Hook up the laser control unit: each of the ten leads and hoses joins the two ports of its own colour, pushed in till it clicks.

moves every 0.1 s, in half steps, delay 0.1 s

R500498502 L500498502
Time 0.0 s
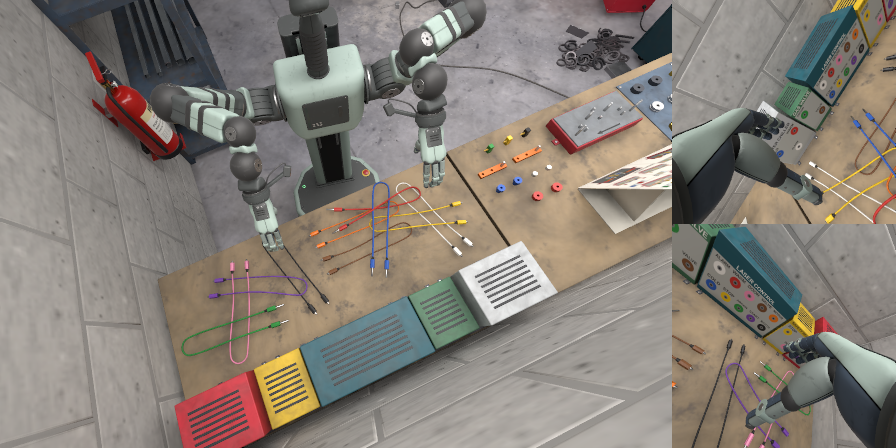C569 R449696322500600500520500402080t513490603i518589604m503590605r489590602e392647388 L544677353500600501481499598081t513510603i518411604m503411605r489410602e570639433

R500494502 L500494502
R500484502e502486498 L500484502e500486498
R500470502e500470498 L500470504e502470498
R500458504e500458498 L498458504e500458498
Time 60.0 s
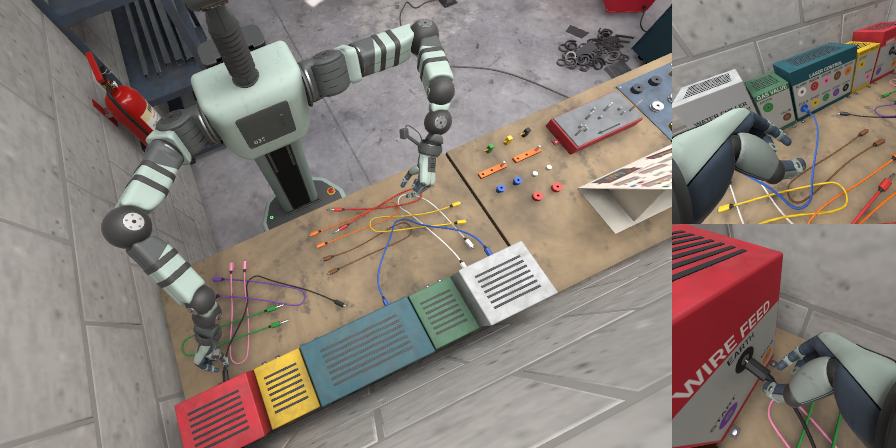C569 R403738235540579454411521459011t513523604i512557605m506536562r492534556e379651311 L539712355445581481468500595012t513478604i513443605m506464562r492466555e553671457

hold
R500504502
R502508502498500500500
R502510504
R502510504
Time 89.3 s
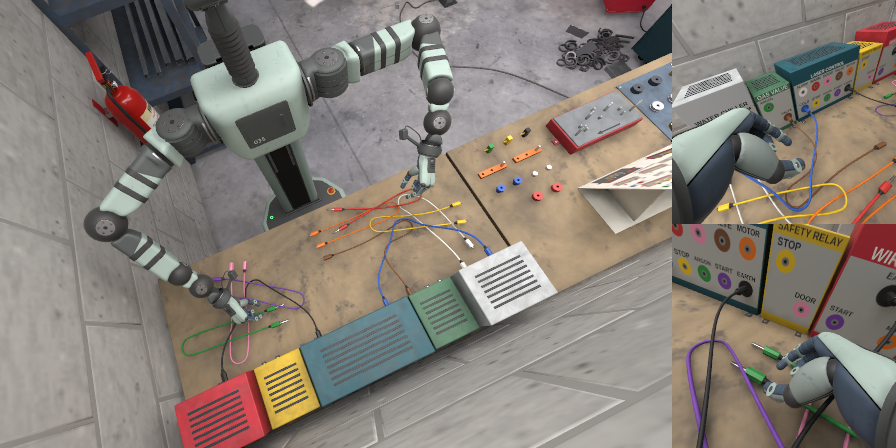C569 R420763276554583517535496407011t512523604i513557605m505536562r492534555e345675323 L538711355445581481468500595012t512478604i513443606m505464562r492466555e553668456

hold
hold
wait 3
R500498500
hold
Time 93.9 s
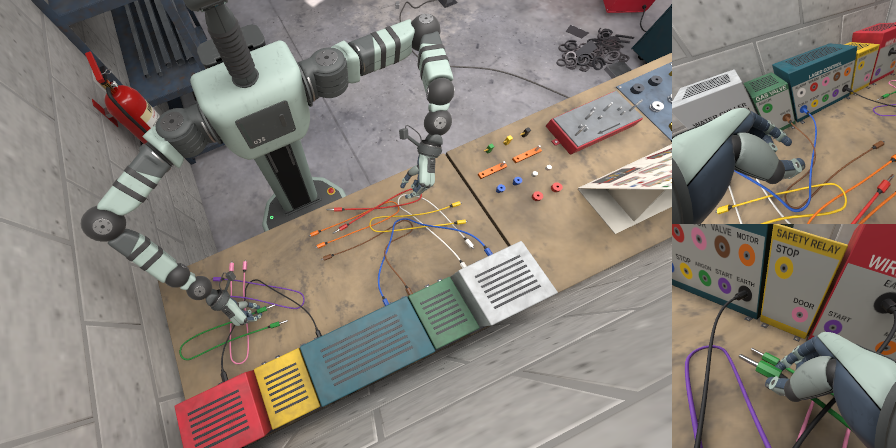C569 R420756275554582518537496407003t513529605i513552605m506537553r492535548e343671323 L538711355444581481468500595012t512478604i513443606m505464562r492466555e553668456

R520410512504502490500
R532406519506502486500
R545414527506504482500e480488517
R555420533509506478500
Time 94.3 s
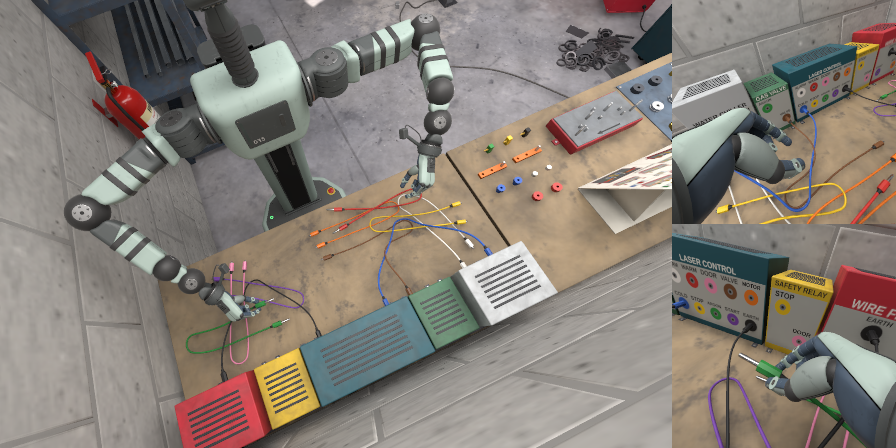C569 R427737279562576519534496406003t513529605i513552605m506538553r492536547e337666328 L538711355445581481468500595012t512478604i513443606m505464562r492466555e553668456

R551420535509506478500
R541414531509504476500t502516494i503484494r500501499
R521404527509504476500t502519493i503482493
R506394520507504476500t503521491i504479491
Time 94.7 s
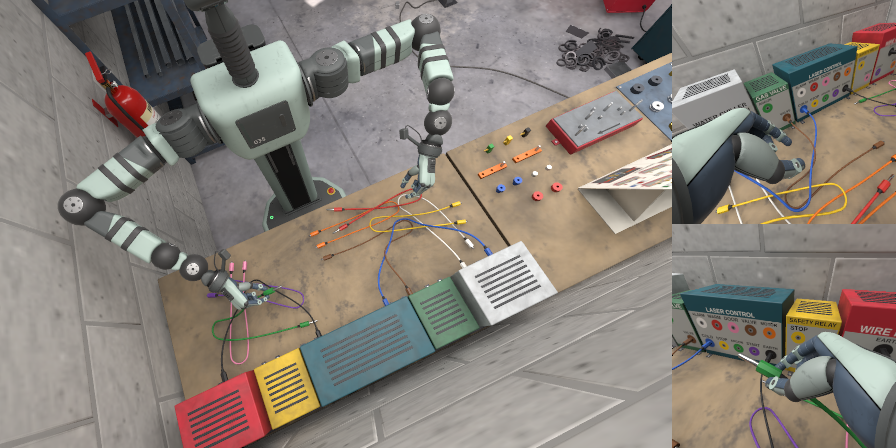C569 R436718286575563521530497405003t513529605i513552605m506537553r492536547e334664332 L538711355444581481468500595012t512478604i513443606m505464562r492466555e553668456

R494390516507506476500t503524489i504477489
R488388514509506476500t503526488i505475488
R486386514509504476500t503527487i505474487
R486390512507504476500
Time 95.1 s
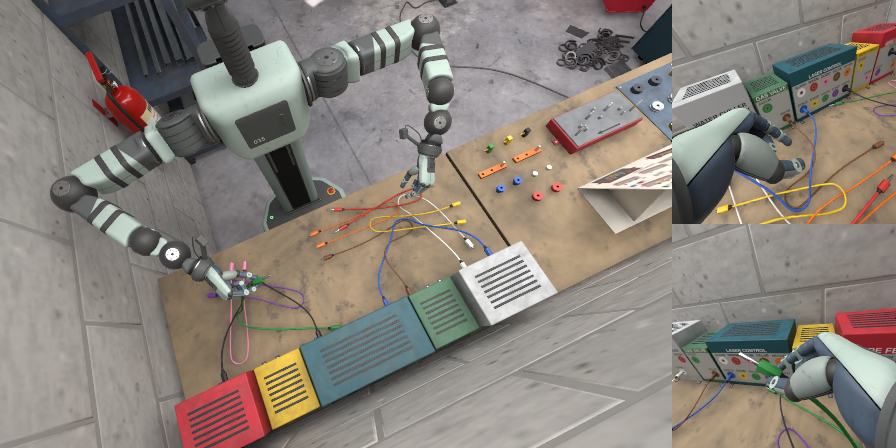C569 R434693289585547521525498403002t513530604i513552605m506537553r492537546e327665341 L538711355444581481468500595012t512478604i513443606m505464562r492466555e553668456

R484386510505506476500
R484388510507506476500
R484386510507504476500
R482386508505504476500
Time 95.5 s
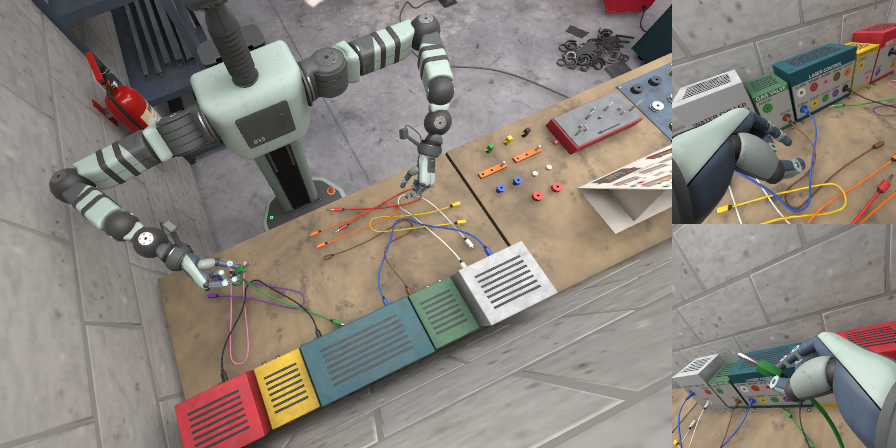C569 R431668290593530520521499402002t513530604i514552605m506537553r492537546e324666346 L538711355444581481468500595012t512478604i513443606m505464562r492466555e553668456

R482386508505506476500
R482388508505506476500
R484388508505504478500
R484388510504504482500
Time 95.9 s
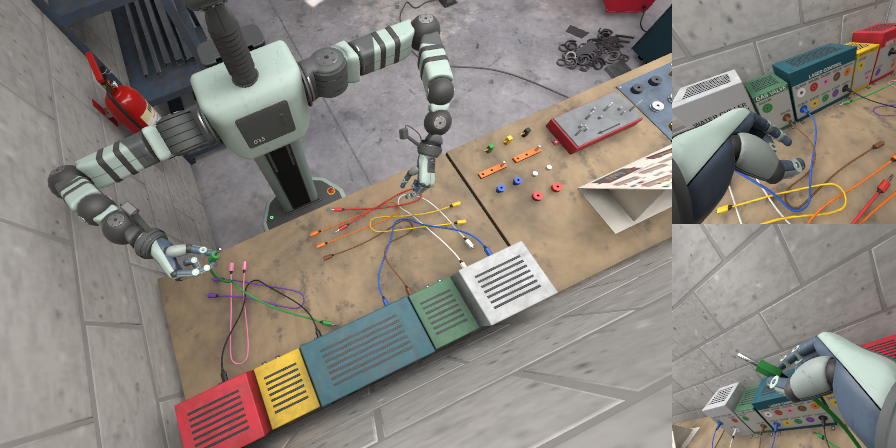C569 R428643292598513517517499401002t513530604i514552605m506537553r492537546e323664347 L538711355445581481468500595012t512478604i513443606m505464562r492466555e553668456

R484388510502502488500
R484388508500502492500
R484394508
R486398508
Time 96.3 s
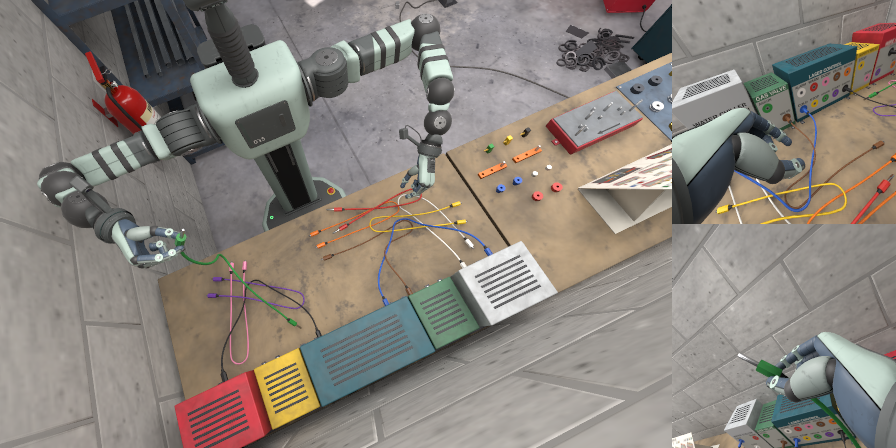C569 R425619293599507515515500401002t513530604i514552605m506537553r492537546e325656344 L538711355445581481468500595012t512478604i513443606m505464562r492466555e553668456

R486406508
R488414508
R488422506e522458489
R490432506
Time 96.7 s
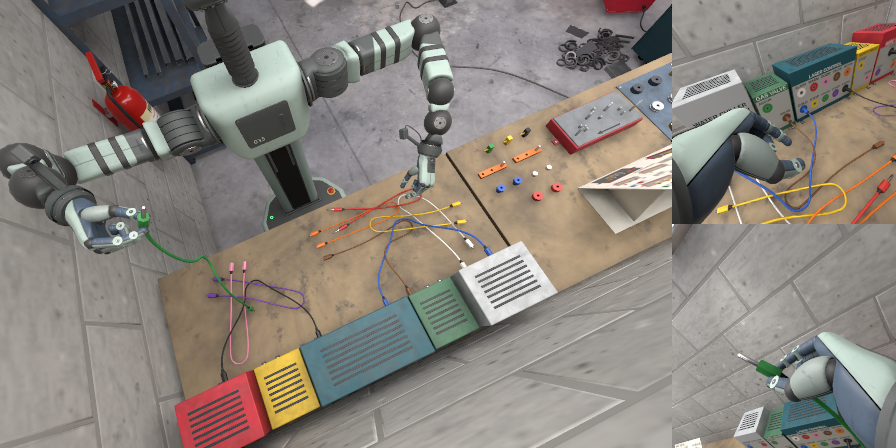C569 R422600294599507515515499401002t513530604i514552605m506537553r492537546e330645342 L538711355445581481468500595012t512478604i513443606m505464562r492466555e553668456

R492446504
R492452506t505526487
R494466506
R496480504
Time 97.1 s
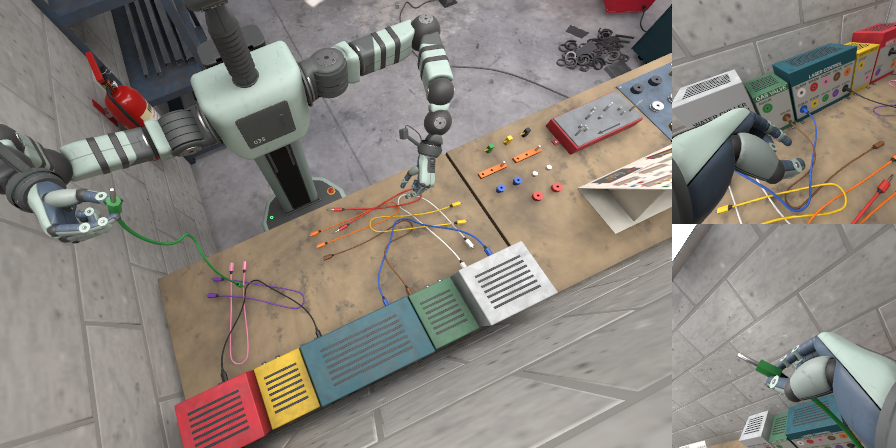C569 R421590295599507515515500401002t514530604i514552605m506537553r492537546e333639342 L538711355445581481468500595012t512478604i513443606m505464562r492466555e553668456

R498490502
hold
hold
hold
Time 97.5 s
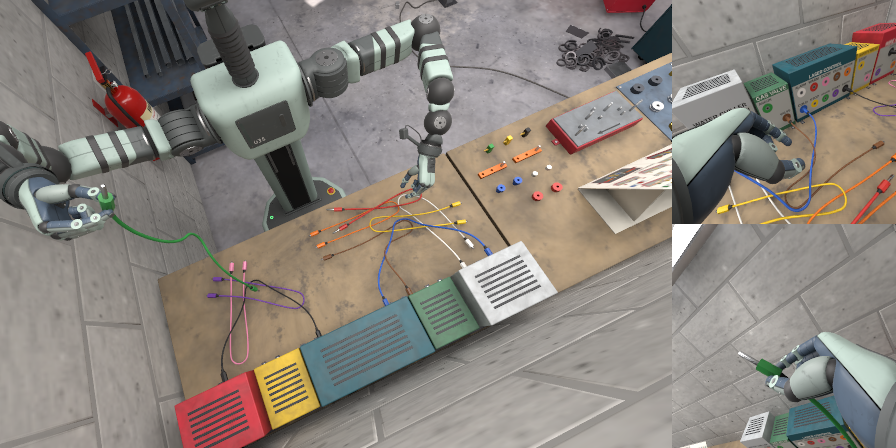C569 R421589295599507515515499401002t514530604i514552605m506537553r492537546e333638342 L538711355445581481468500595012t512478604i513443606m505464562r492466555e553668456

hold
hold
R496500504
hold
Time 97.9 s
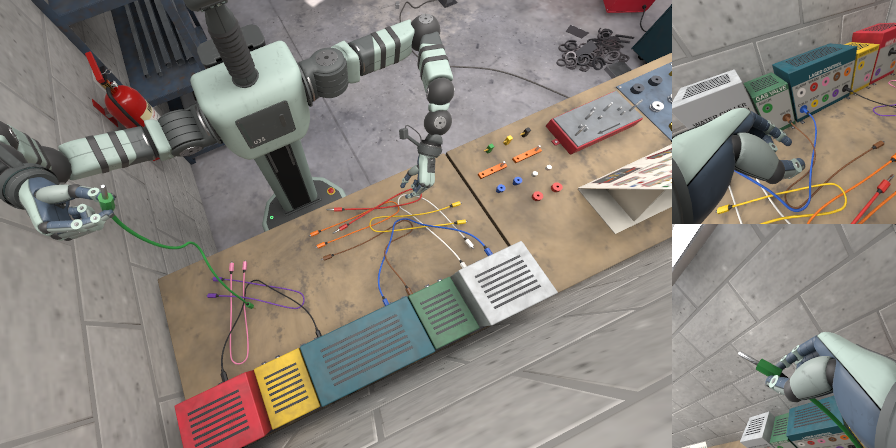C569 R421589295599507515515499401002t514530604i514552605m506537553r492537546e333638342 L538711355445581481468500595012t512478604i513443606m505464562r492466555e553668456

hold
hold
hold
hold
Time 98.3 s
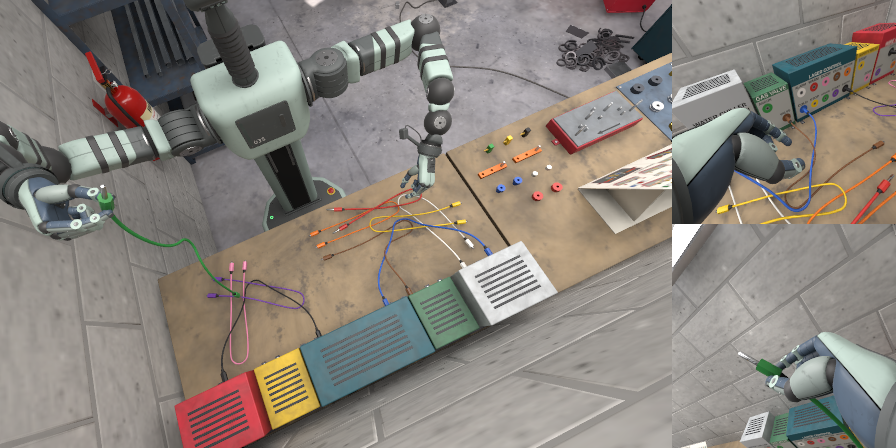C569 R420589295599507515515499401002t514530604i514552605m506537553r492537546e333639342 L538711355445581481468500595012t512478604i513443606m505464562r492466555e553668456

hold
hold
hold
hold
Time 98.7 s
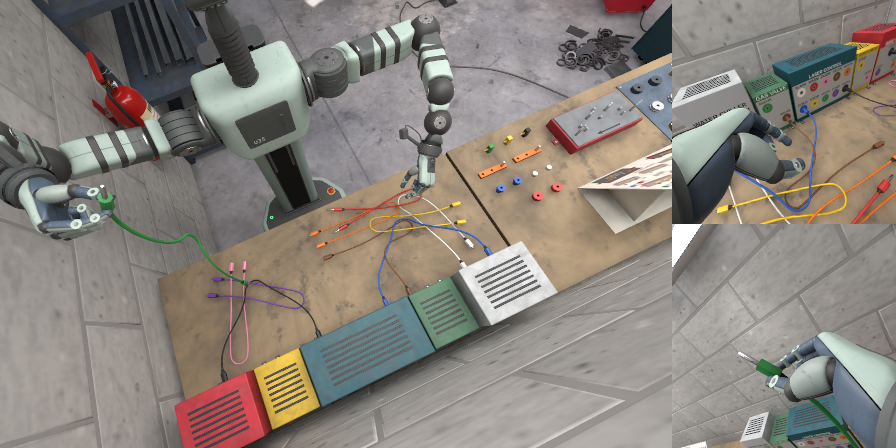C569 R420589295599507515515499401002t514530604i514552605m506537553r492537546e333639342 L538711355445581481468500595012t512478604i513443606m505464562r492466555e553668456

hold
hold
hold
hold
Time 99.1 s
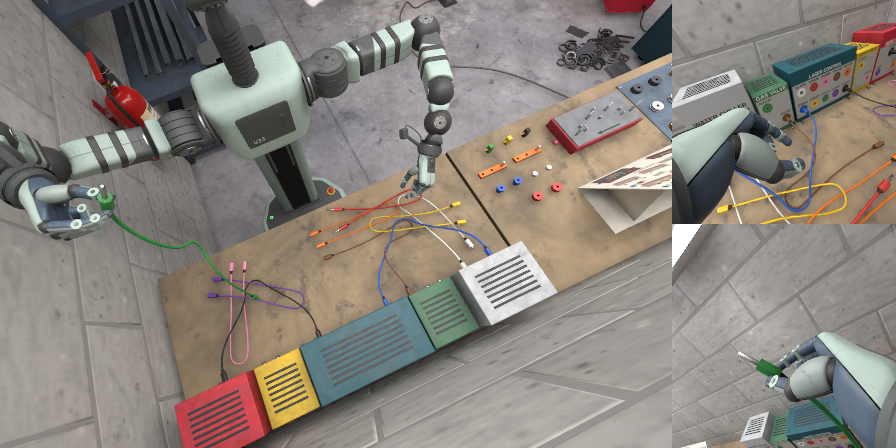C569 R420589295599507515515499401002t514530604i514552605m506537553r492537546e333639342 L538711355445581481468500595012t512478604i513443606m505464562r492466555e553668456

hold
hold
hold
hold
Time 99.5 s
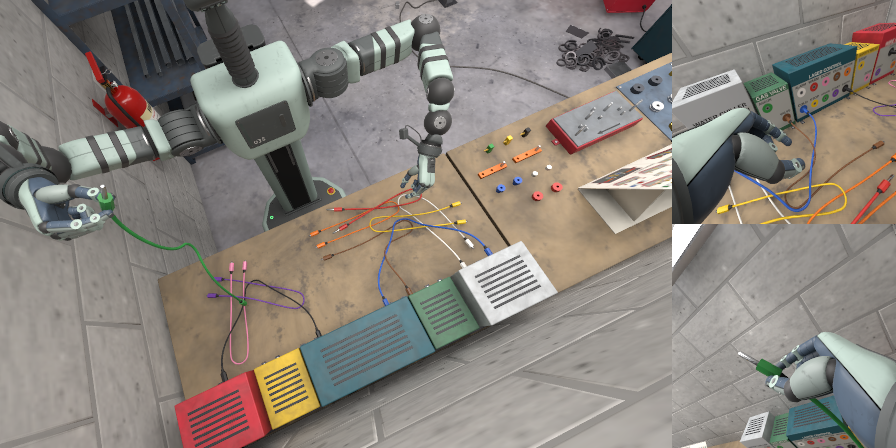C569 R420589295599507515515499401002t514530604i514552605m506537553r492537546e333639342 L538711355445581481468500595012t512478604i513443606m505464562r492466555e553668456

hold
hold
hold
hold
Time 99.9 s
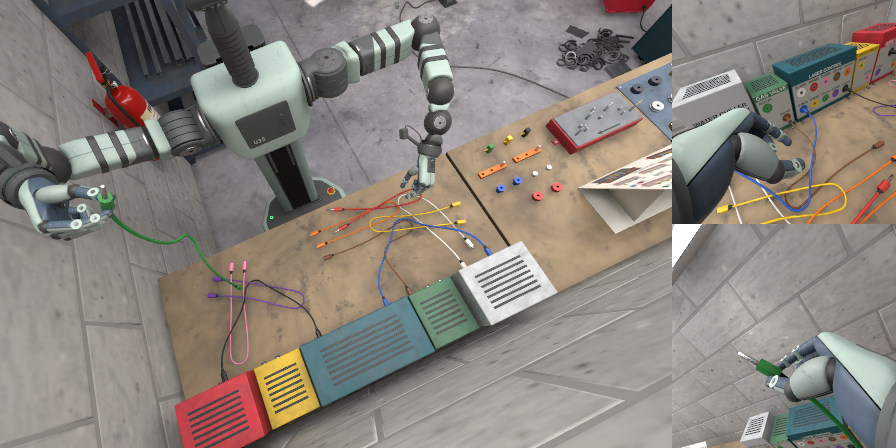C569 R420589295599507515515499401002t514530604i514552605m506537553r492537546e333639342 L538711355445581481468500595012t512478604i513443606m505464562r492466555e553668456

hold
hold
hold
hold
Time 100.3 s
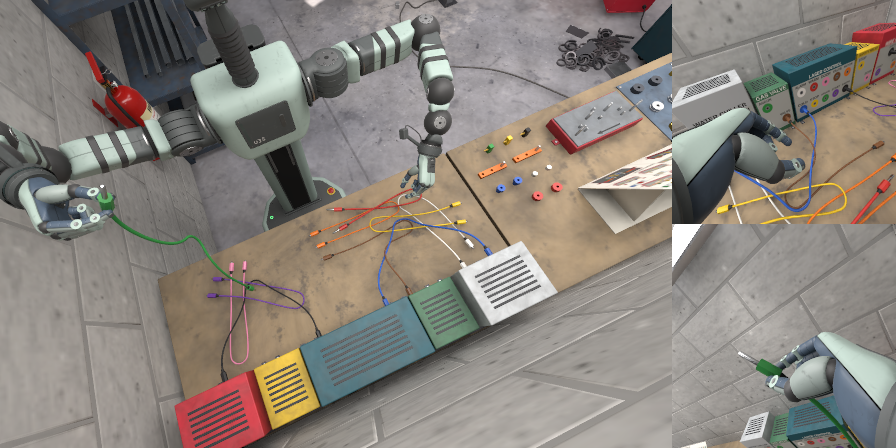C569 R420589295599507515515499401002t514530604i514552605m506537553r492537546e333639342 L538711355445581481468500595012t512478604i513443606m505464562r492466555e553668456

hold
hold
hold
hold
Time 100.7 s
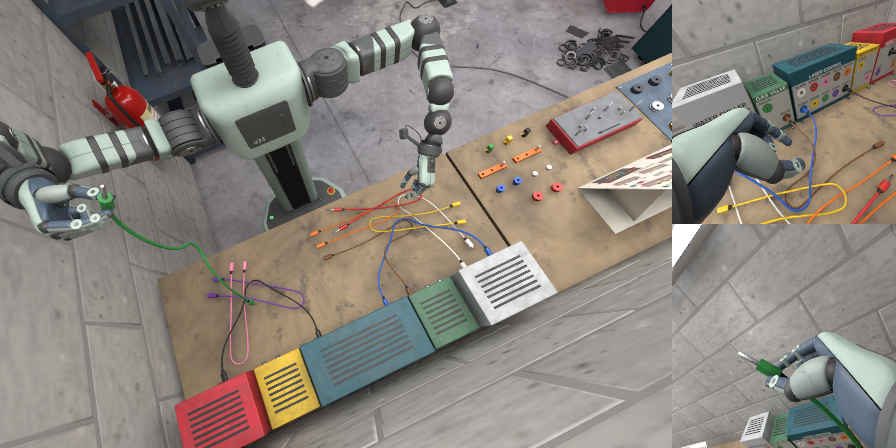C569 R420589295599507515515499401002t514530604i514552605m506537553r492537546e333639342 L538711355445581481468500595012t512478604i513443606m505464562r492466555e553668456

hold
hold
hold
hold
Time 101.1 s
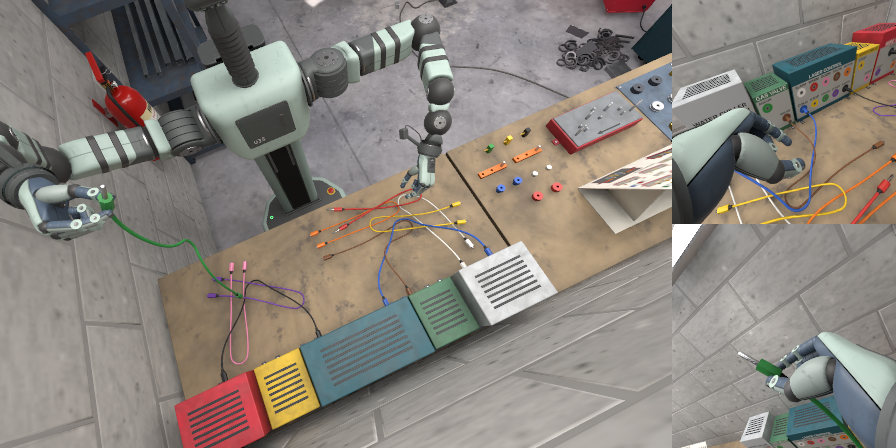C569 R420589295599507515515499401002t514530604i514552605m506537553r492537546e333639342 L538711355445581481468500595012t512478604i513443606m505464562r492466555e553668456

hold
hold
Rt503526488
hold
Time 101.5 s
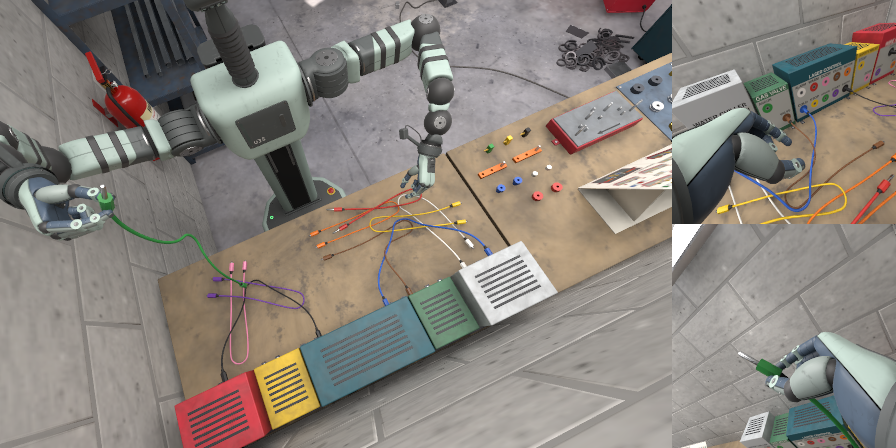C569 R420589295599507515515499401002t514530604i514552605m506537553r492537546e333639342 L538711355445581481468500595012t512478604i513443606m505464562r492466555e553668456

hold
hold
hold
hold
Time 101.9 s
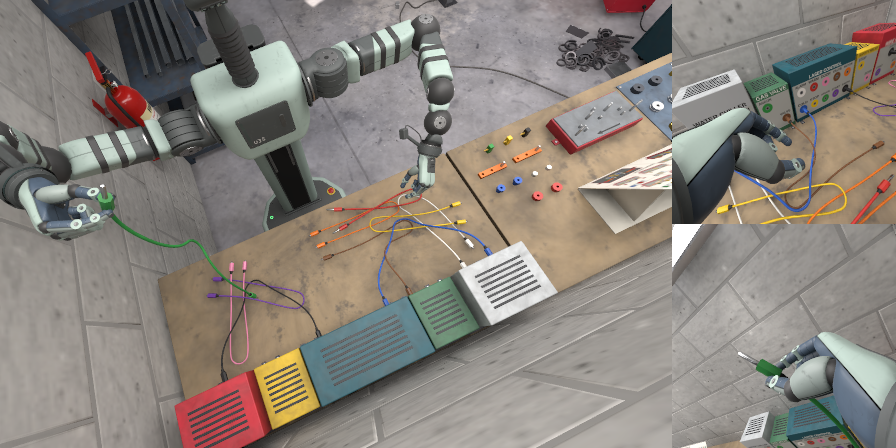C569 R420589295599507515515499401002t514530604i514552605m506537553r492537546e333639342 L538711355445581481468500595012t512478604i513443606m505464562r492466555e553668456

hold
hold
hold
hold
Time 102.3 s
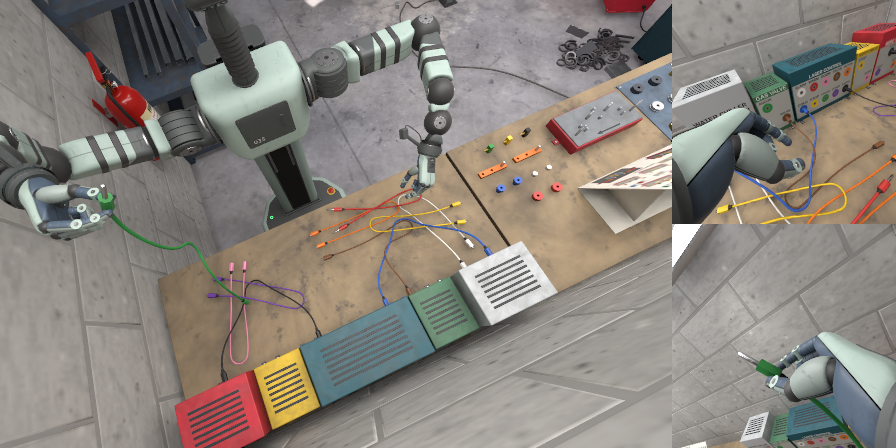C569 R420589295599507515515499401002t514530604i514552605m506537553r492537546e333639342 L538711355445581481468500595012t512478604i513443606m505464562r492466555e553668456

hold
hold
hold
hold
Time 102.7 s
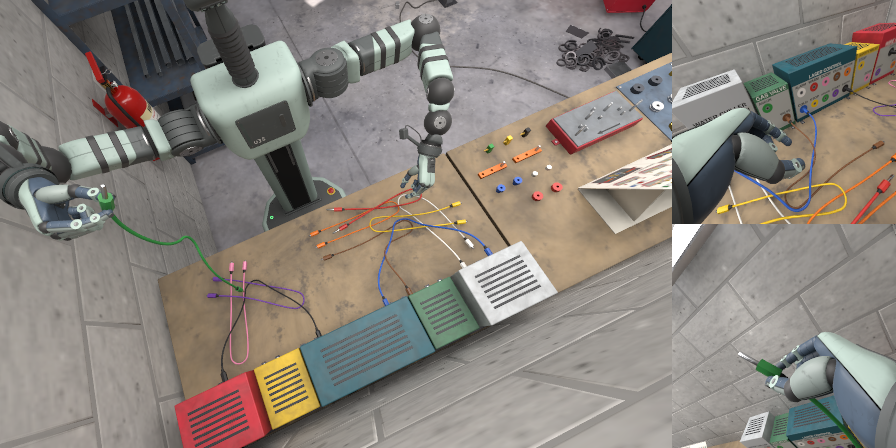C569 R420589295599507515515499401002t514530604i514552605m506537553r492537546e333639342 L538711355445581481468500595012t512478604i513443606m505464562r492466555e553668456

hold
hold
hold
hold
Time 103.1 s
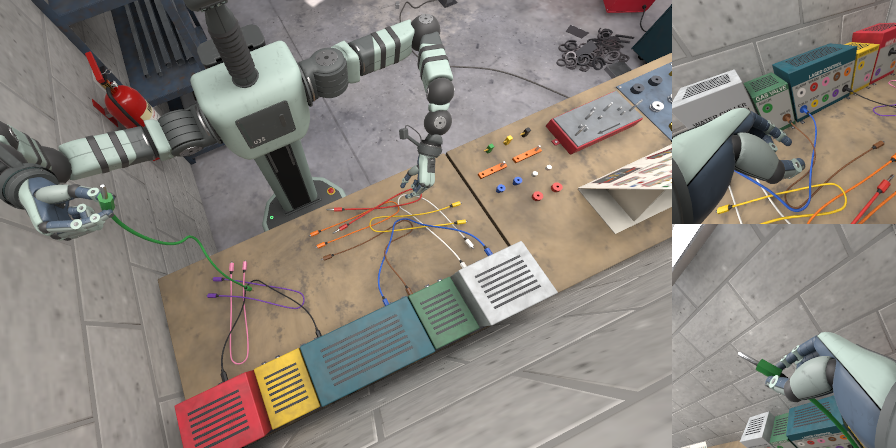C569 R420589295599507515515499401002t514530604i514552605m506537553r492537546e333639342 L538711355445581481468500595012t512478604i513443606m505464562r492466555e553668456

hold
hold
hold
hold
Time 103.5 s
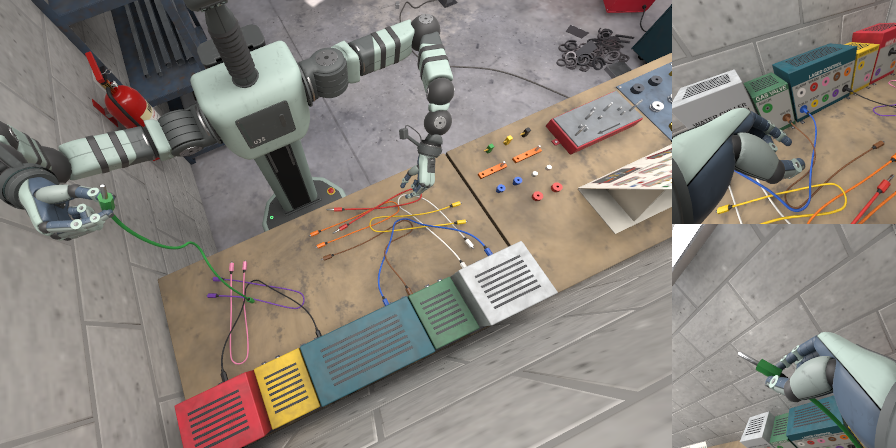C569 R420589295599507515515499401002t514530604i514552605m506537553r492537546e333639342 L538711355445581481468500595012t512478604i513443606m505464562r492466555e553668456

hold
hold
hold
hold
